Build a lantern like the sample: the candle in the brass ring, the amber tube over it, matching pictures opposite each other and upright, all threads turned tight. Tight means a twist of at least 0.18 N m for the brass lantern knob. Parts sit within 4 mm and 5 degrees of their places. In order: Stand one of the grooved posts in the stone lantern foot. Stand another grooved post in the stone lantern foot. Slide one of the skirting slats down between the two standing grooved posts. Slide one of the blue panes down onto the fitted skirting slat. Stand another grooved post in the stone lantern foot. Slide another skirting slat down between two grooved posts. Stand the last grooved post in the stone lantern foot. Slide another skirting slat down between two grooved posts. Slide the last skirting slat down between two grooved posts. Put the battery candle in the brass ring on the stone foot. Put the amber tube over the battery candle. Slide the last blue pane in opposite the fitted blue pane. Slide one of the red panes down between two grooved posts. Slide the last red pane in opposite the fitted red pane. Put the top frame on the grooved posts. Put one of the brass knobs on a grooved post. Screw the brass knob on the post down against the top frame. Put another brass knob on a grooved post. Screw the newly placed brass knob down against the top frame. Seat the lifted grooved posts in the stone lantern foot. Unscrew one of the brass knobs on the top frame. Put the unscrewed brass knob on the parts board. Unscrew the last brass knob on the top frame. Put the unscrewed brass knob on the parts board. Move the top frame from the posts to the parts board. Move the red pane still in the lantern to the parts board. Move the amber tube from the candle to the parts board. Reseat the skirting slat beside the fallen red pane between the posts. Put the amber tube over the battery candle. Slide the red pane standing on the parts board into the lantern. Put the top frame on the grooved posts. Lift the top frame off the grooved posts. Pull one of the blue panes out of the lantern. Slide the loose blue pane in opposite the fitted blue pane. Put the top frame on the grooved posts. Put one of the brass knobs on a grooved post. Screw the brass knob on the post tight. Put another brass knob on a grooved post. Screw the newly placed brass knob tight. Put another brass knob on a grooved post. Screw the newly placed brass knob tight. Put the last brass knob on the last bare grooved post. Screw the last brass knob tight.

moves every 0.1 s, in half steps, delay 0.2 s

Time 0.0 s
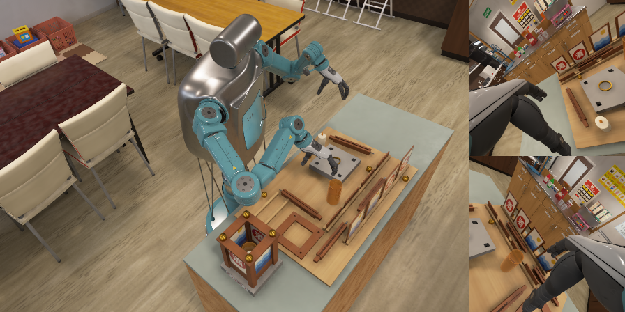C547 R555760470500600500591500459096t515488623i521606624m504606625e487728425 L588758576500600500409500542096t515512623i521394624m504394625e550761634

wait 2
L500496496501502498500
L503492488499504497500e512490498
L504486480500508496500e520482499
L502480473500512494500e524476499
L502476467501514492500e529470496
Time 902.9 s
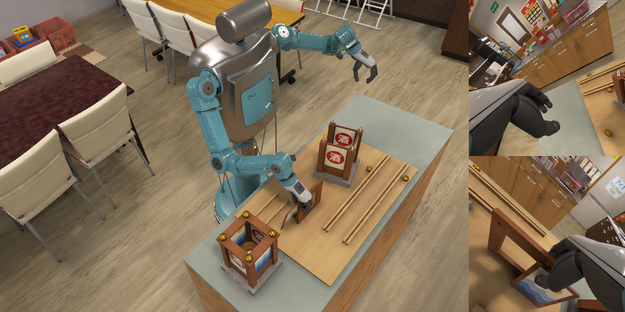C547 R537794452494599510571511431024t516528625i521566625m505566625e464770497 L620739573500600500406500535030t515475625i521431626m504431626e600734641

hold
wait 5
R494500493
R488500487
R485500483
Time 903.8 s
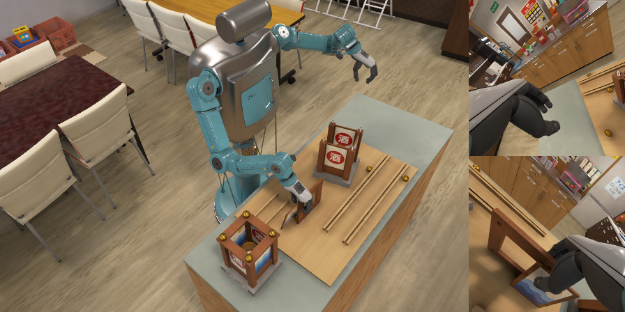C547 R537794452494599510571511431030t515524625i521569625m504569625e464770497 L620739573500600500406500535030t515475625i521431626m504431626e600734641

R485500483
R486500486
R486500486
R485500483
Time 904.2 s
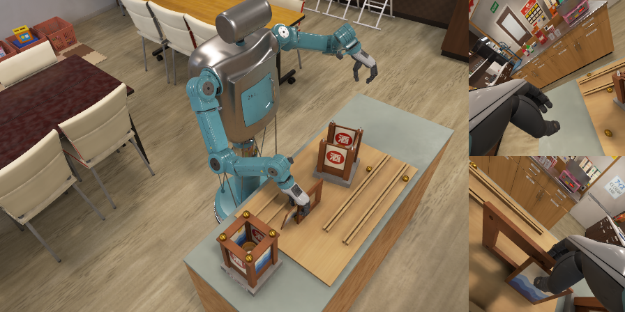C547 R534794449494599510571511431030t515524625i521569625m504569625e462770496 L620739573500600500406500535030t515475625i521431626m504431626e600734641

R485500483
R485500488499500502500
R487498495500502504500
R490494503502502507500
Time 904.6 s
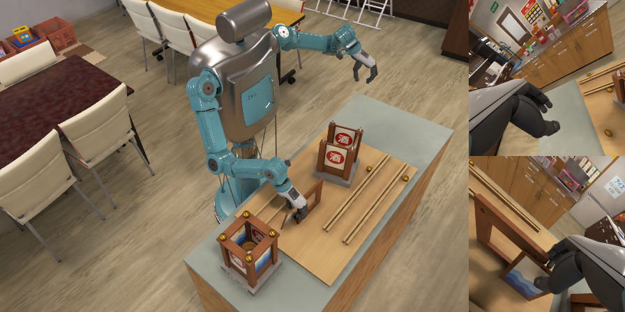C547 R530794445494599510571511431030t515524625i521569625m504569625e460769495 L620739573500600500406500535030t515475625i521431626m504431626e600734641

R493490506502500507500
R496494505500500504500
hold
hold
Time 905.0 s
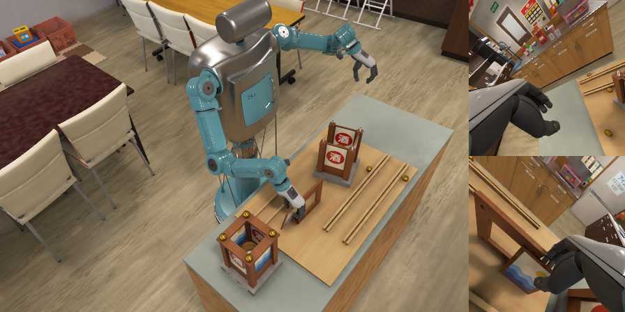C547 R528793446490599511570515430030t515524625i521569625m504569625e460768494 L620739573500600500406500535030t515475625i521431626m504431626e600734641

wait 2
R499500502t500506500i500496501m500496501
hold
R499500502t500506500i500495500m500496500
Rt500505500i500493500m500494500
Rt500504500i500493500m500494500
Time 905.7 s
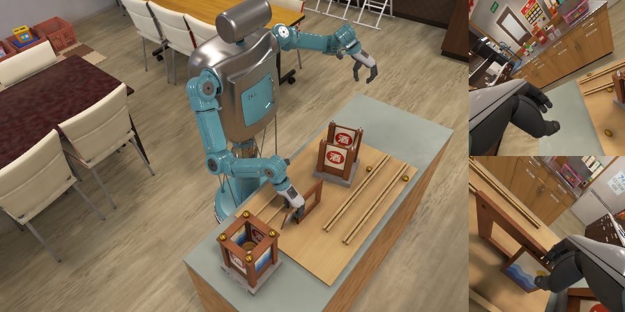C547 R528793446490599511570515430024t515528625i521566626m504567626e460768494 L620739573500600500406500535030t515475625i521431626m504431626e600734641

Rt500505500i500494500m500495500
Rt500505500i500493500m500494500
Rt500505500i500493500m500494500
Rt500505500i500493500m500494500
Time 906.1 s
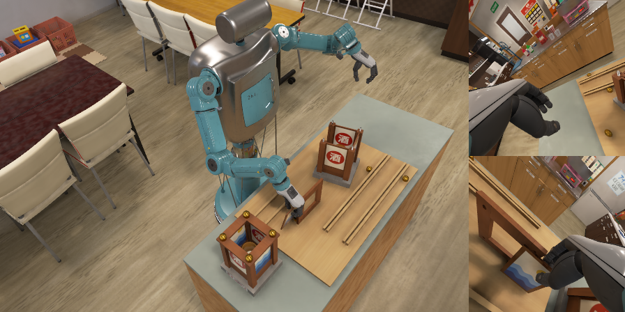C547 R528793446490599511570515430011t516533625i521559626m504560626e460769494 L620739573500600500406500535030t515475625i521431626m504431626e600734641

Rt500505500m500494500
Rt500504498i499495498m500499499
Rt501511495i499491496m500498497
Rt502519492i499489495m500496497
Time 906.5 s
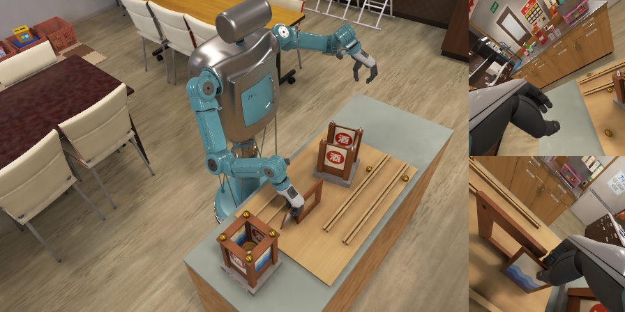C547 R528793446490599511570515430002t516537625i522553627m504554626e460768494 L620739573500600500406500535030t515475625i521431626m504431626e600734641

Rt503521492i499491496
Ri499492496
Ri499492496
Rt504520493i499492496
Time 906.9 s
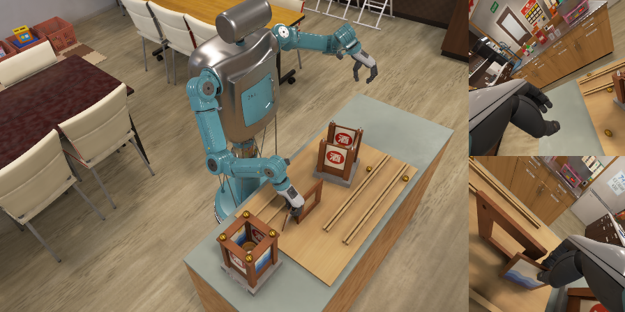C547 R528793446490599511570515430000t514536624i521549625m504554625e460769494 L620739573500600500406500535030t515475625i521431626m504431626e600734641

hold
hold
R493494506
R487486512
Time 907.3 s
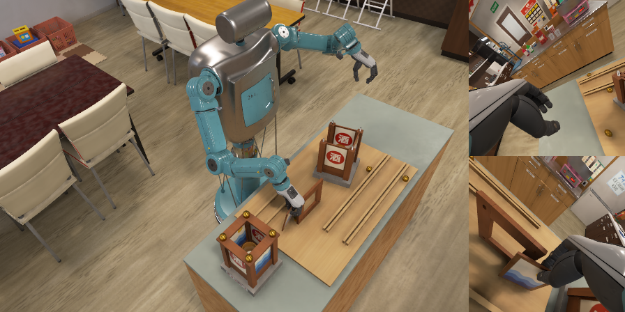C547 R528793446490599511570515430000t514536625i521549625m504554625e460769494 L620739573500600500406500535030t515475625i521431626m504431626e600734641

R482480514
R479474515
R478468517
R476464518
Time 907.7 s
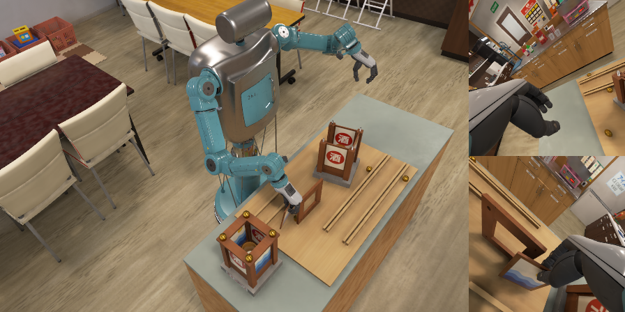C547 R526790448490599511570515430000t514536625i521549625m504554625e458769494 L620739573500600500406500535030t515475625i521431626m504431626e600734641

R476462518
R479466515501500503500
R486480509
R495492502
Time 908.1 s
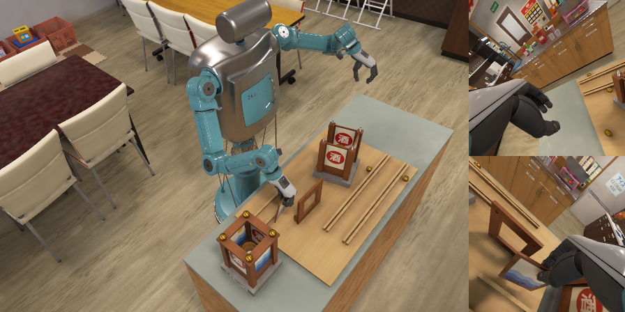C547 R521783452490599510570514430000t514536625i521549625m504554625e455769494 L620739573500600500406500535030t515475625i521431626m504431626e600734641

hold
hold
Rt505521492i499493496
hold
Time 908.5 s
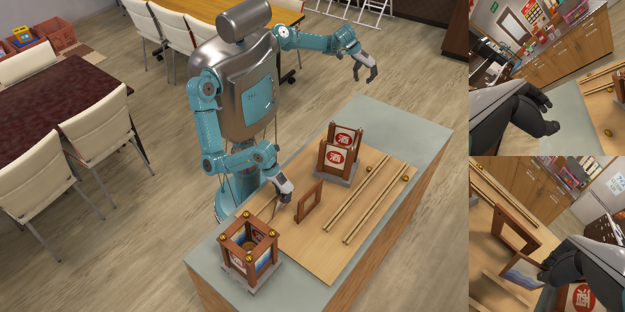C547 R519780453489599511570516430000t514536625i521549625m504554625e455769493 L620739573500600500406500535030t515475625i521431626m504431626e600734641

hold
R510472513501500498500
R520442525499498497500
R530422538497498497500
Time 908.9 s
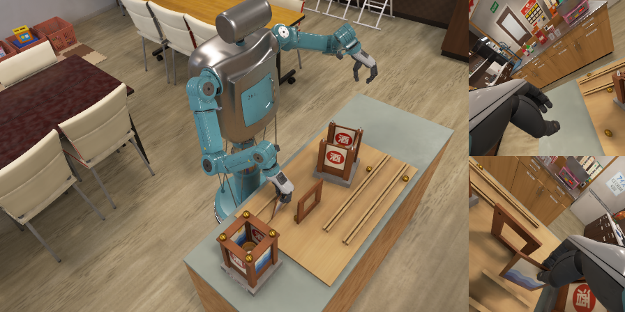C547 R519780454489599511570516430000t514536625i520550625m504554625e455769493 L620739573500600500406500535030t515475625i521431626m504431626e600734641

R536416544497498497500e545468473
R542416551500498496500e520442439
R543422554500498496500e502420419
R544430558500498496500e508412426
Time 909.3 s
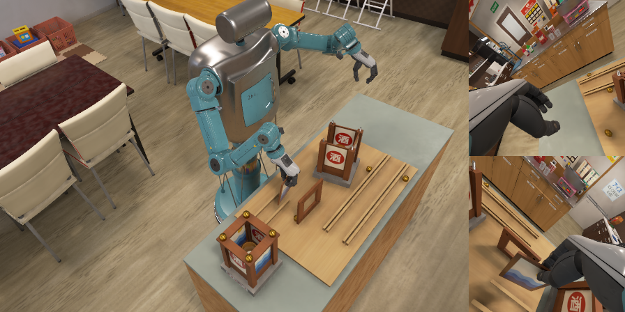C547 R526763462492599509571512431000t514536625i520550625m504554625e463764489 L620739574500600500406500535030t515475625i521431626m504431626e600734641

R548434564500496496500e525412443
R553440568e541418460
R556448571500498496500e553424476
R560456573500498494500e560434489
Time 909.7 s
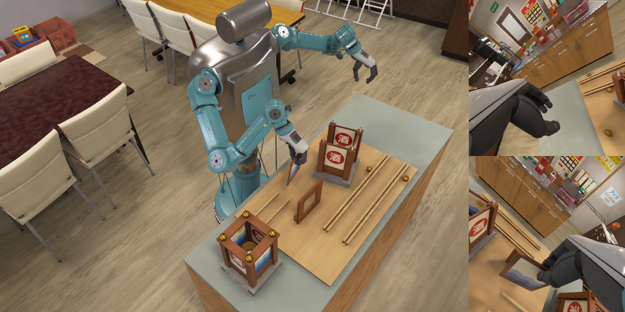C547 R535750473494600507573509432000t514536625i520550625m504554625e466747475 L620739573500600500406500535030t515475625i521431626m504431626e600734641

R561460575500498496500e566440502
R564466579500496496500e568440512
R563472581500496496500e563436514
R563476581500498496500e562432518
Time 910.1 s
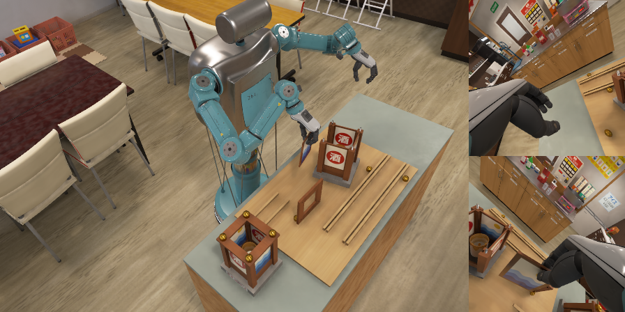C547 R549739490497600506574507433000t514536625i520550625m504554625e479732472 L620739573500600500406500535030t515475625i521431626m504431626e600734641

R564476579498498495500e561422524
R564476579498498495500e556418528
R562478578500498496500e551420535
R556486571500498496500e545432539
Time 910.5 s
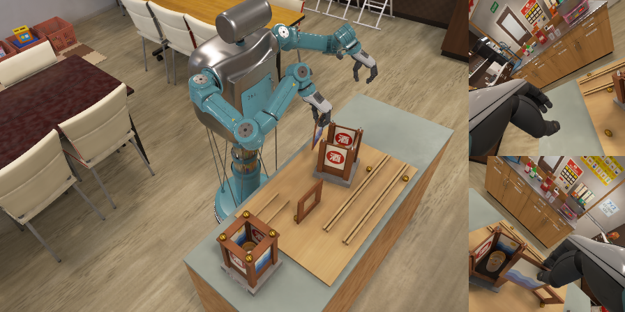C547 R563734507499600504575503434000t514536625i520550625m504554625e493717476 L620739573500600500406500535030t515475625i521431626m504431626e600734641

R548500559500498496500e537444538
R530520538e519466523
R514534518501498498500e504486506
R504526506e500498500
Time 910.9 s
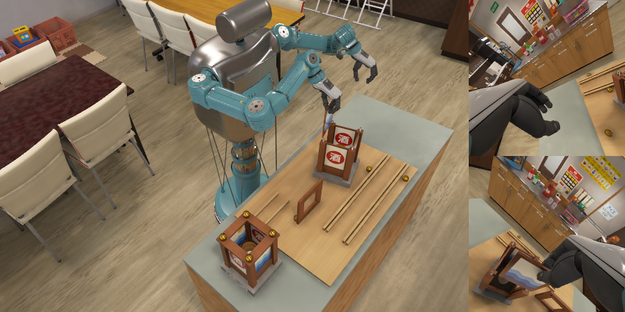C547 R574732521502600503576501435000t514536625i520550625m504554625e503702484 L620739574500600500406500535030t515475625i521431626m504431626e600734641

hold
R500500500
hold
hold
hold
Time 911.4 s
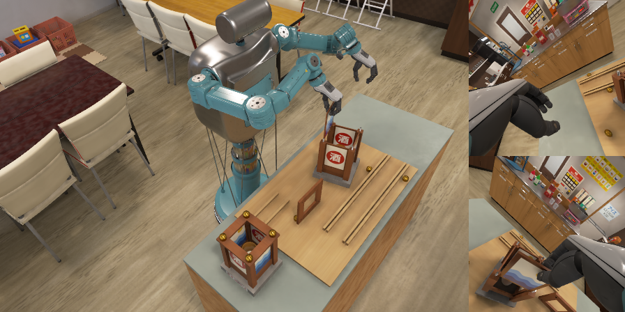C547 R575737523502600504577501436000t514536625i520550625m504554625e504700485 L620739573500600500406500535030t515475625i521431626m504431626e600734641

Rt506522492i500493497m500497498
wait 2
R500500500500498500500
R500502500498496499500
R500504500
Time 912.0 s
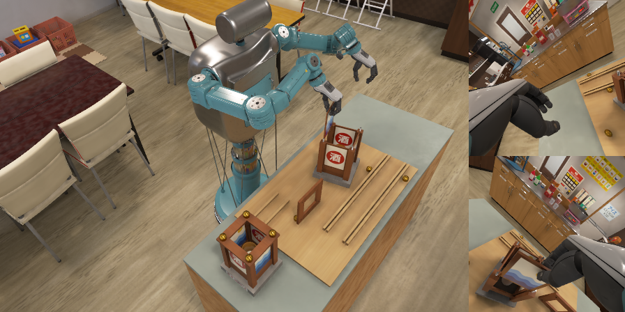C547 R575737523502600504577501436000t515537625i521550625m504554625e504700485 L620739573500600500406500535030t515475625i521431626m504431626e600734641

R501506498500498500500
hold
hold
hold
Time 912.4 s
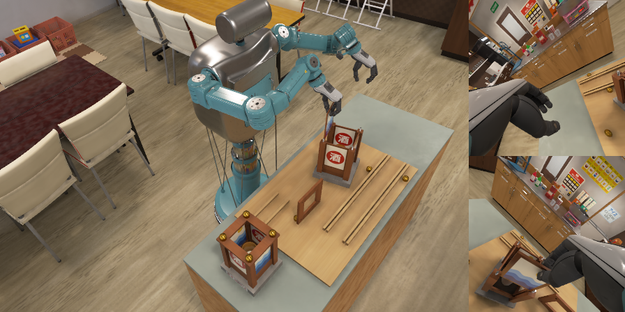C547 R575738523502600503578500437000t515537625i521550625m504554625e503701485 L620739573500600500406500535030t515475625i521431626m504431626e600734641

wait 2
R499496502
R499494504
R499498504
R499504502
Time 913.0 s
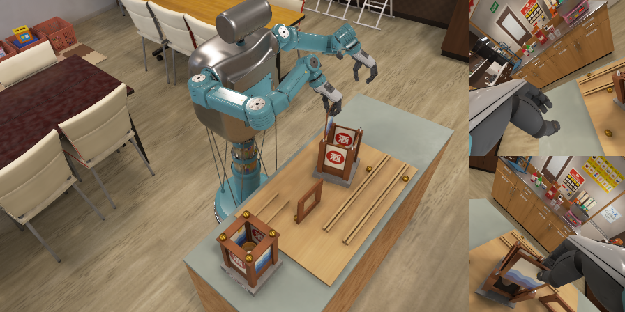C547 R575737523502600503578500438000t515537625i521550625m504554625e503701485 L620739573500600500406500535030t515475625i521431626m504431626e600734641

hold
hold
hold
hold
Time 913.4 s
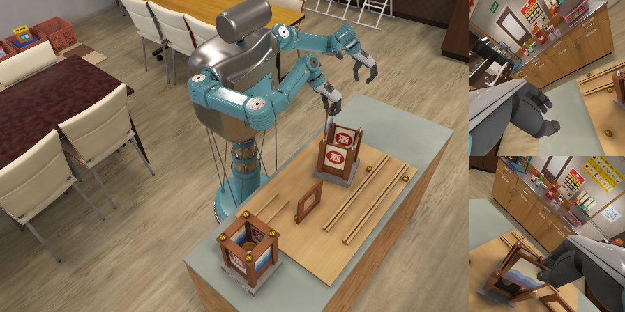C547 R575738523502600503578500438000t515537624i521550625m504554625e503701485 L620739573500600500406500535030t515475625i521431626m504431626e600734641

hold
R500502500
R500504500
R500508500
R500510500
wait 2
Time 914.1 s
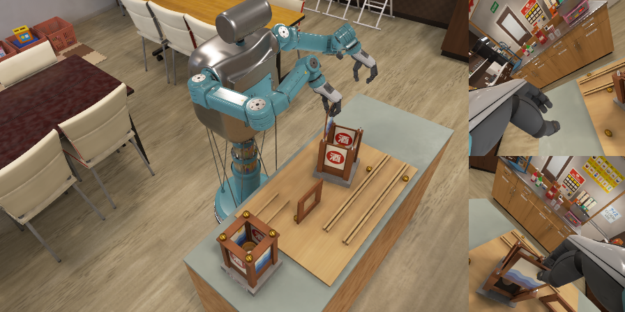C547 R575739523502600503578500438000t515537624i521550625m504554625e503701485 L620739573500600500406500535030t515475625i521431626m504431626e600734641

hold
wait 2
R500530500
R500560500
R499578497
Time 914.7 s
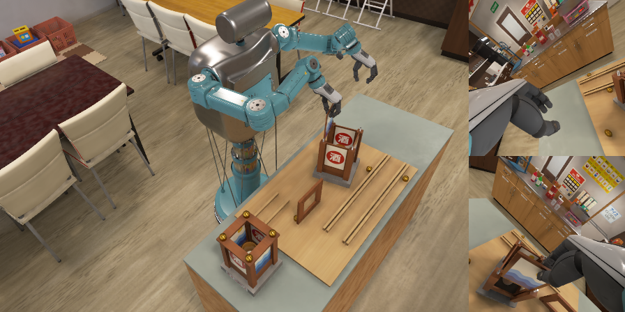C547 R575740523503600503578500438000t515537624i521550625m504554625e503702485 L620739573500600500406500535030t515475625i521431626m504431626e600734641

R499582497e495540496
R500584500e496538499
R500580500
R501568498
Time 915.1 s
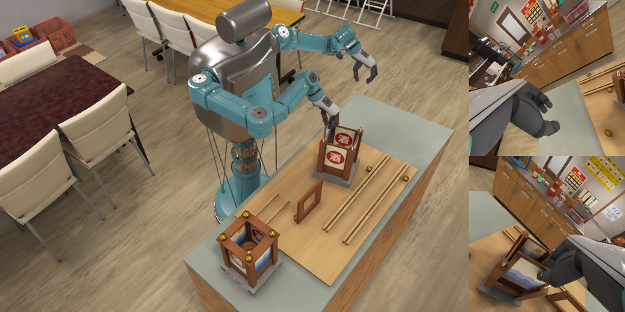C547 R575756523502600503578500438000t515537624i521550625m504554625e503710484 L620739573500600500406500535030t515475625i521431626m504431626e600734641

R501554498t506522491i500493497m501497499
R500544500
R499534502
R500518500
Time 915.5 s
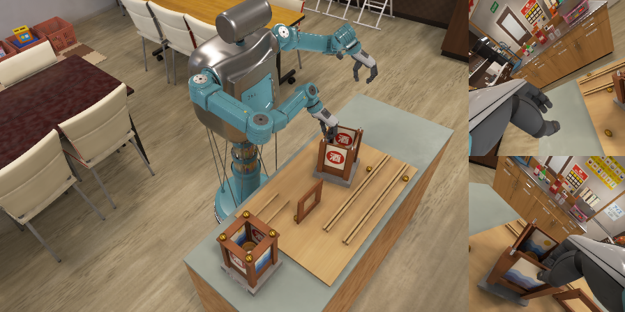C547 R575770523502600503578500438000t515537624i521550625m504554625e502718484 L620739573500600500406500535030t515475625i521431626m504431626e600734641

hold
hold
hold
Rt503511496i499497499m500498499
Rt500499500i500501500m500499500
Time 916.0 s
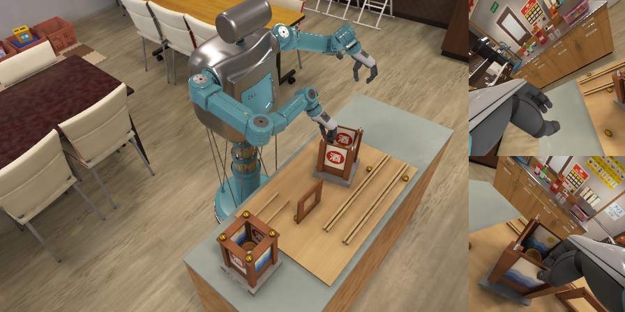C547 R575774523502600503578500438000t515537624i522550626m504555625e502720485 L620739573500600500406500535030t515475625i521431626m504431626e600734641

Rm500501500
Rt500499500i500502501m500502500
Rt501499500i500503501m500503500
Rt501499499i500505501m500504500
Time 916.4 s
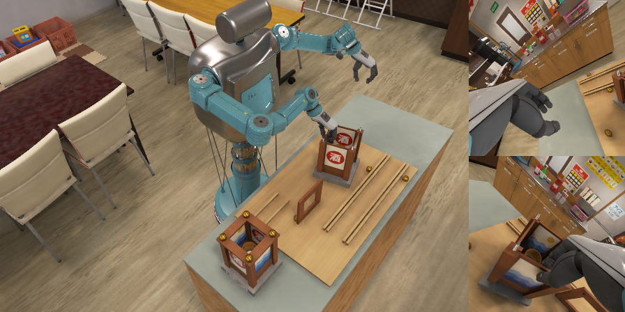C547 R575774523502600503578500438004t515534625i521550626m504555625e502720485 L620739573500600500406500535030t515475625i521431626m504431626e600734641

Rt501493499i500509499m500508500
Rt500493500i500514500
Rt500495500i500514500
Rt499500500i500507499
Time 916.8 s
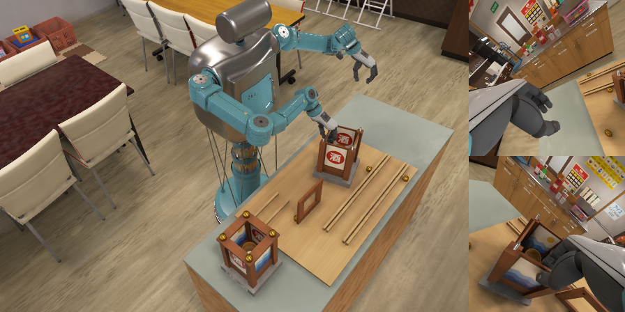C547 R575774523502600503578500438013t516531624i521555626m504561625e502720485 L620739573500600500406500535030t515475625i521431626m504431626e600734641

Ri500501499
Rt500501500
Ri500499500
hold
hold
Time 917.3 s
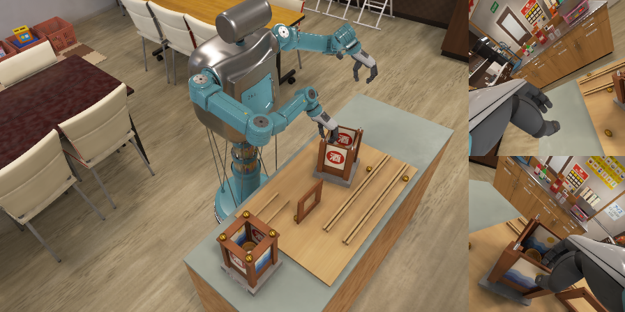C547 R575774523502600503578500438021t515529624i521565625m504564625e502720485 L620739573500600500406500535030t515475625i521431626m504431626e600734641

R500470500500498500500t500494500i500506500m500506500
R499440497499496502500t500488500i500512500m500512500
R492440493493488508500t500488500i500512500m500512500e501452492
R486458486484480513500
R486468482481474516500
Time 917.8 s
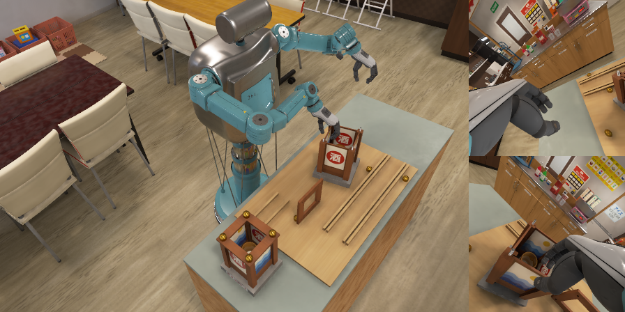C547 R574766522501600503580501439036t515521624i521572625m504572625e502717484 L620739573500600500406500535030t515475625i521431626m504431626e600734641

R486472482480472518500t500499500
R483476483480472518500
R483478483480474518500
R482482480480474518500
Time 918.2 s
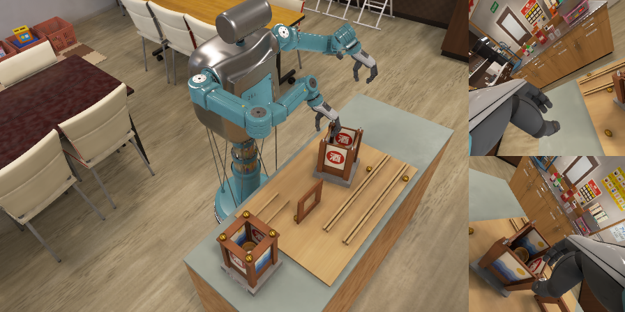C547 R571759518490599488589503455046t515516624i521577625m504577625e501708482 L620739573500600500406500535030t515475625i521431626m504431626e600734641

R483486478480474518500
R481488477481474516500
R478490479481474516500
R476492478480472518500
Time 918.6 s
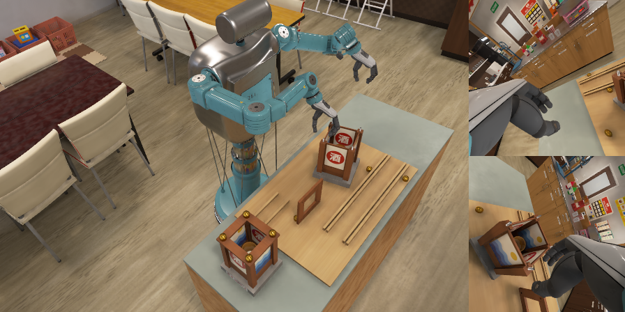C547 R567755513482594471596510473046t515516624i521577625m504577625e500703482 L620739573500600500406500535030t515475625i521431626m504431626e600734641

R479496477480472518500
R480496475481474516500
R477498476481474516500e488480493
R475500475480474518500e486476492
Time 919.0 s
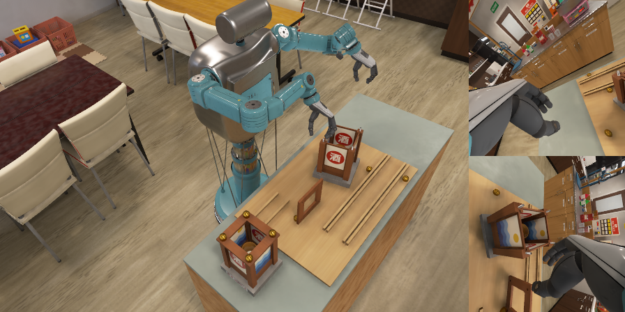C547 R562753507479586453598519491046t515516624i521577625m504577625e498699480 L620739573500600500406500535030t515475625i521431626m504431626e600734641

R475500475480474518500
R475502475481474516500
R475502475481474516500
R475504475480474518500
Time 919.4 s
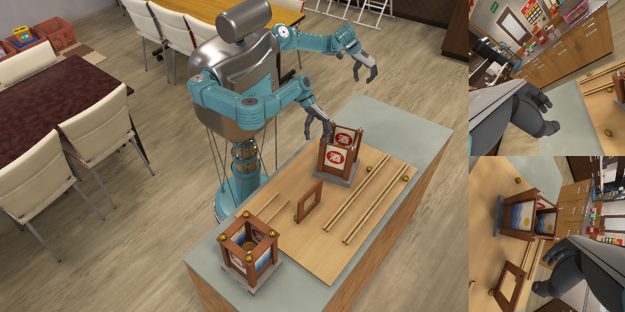C547 R557753501479575437595531506046t515516624i521577625m504577625e495695478 L620739573500600500406500535030t515475625i521431626m504431626e600734641

R475506475480472518500
R477508476481472516500
R477510476481474516500
R476512478480474518500
